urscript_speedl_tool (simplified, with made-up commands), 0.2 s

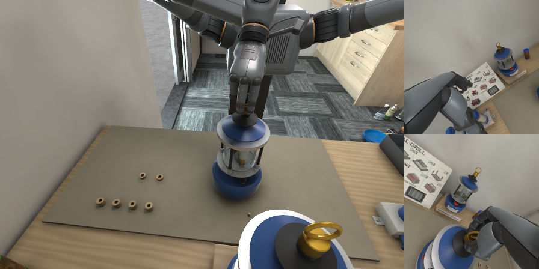R 104 261 398, -1 100 -1, -34 -1 -94, 14, tips 16 33 122, 25 63 124, 6 63 123, -13 42 57. L 409 61 380, 0 100 1, 8 -1 100, 96, tips 17 13 122, 29 -106 123, 6 -107 125, -18 -107 121. Base. Camera 562, -1 66 75, 100 2 0

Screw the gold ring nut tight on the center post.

right: speedl(in_tool([0.002, -0.004, 0.000, 0.00, -0.02, 1.69]), a=5)
right: rq_move(255)
right: set_thumb([0.000, 0.000, 0.000])
right: set_index([0.000, 0.000, 0.000])
right: set_middle([0.000, 0.000, 0.000])
right: set_ring([0.000, 0.000, 0.000])
left: speedl(in_tool([0.000, 0.000, 0.000, 0.00, 0.00, 0.00]), a=5)
left: rq_move(0)
left: set_thumb([0.000, 0.000, 0.000])
left: set_index([0.000, 0.000, 0.000])
left: set_middle([0.000, 0.000, 0.000])
left: set_ring([0.000, 0.000, 0.000])
set_base([0.000, 0.000, 0.00])
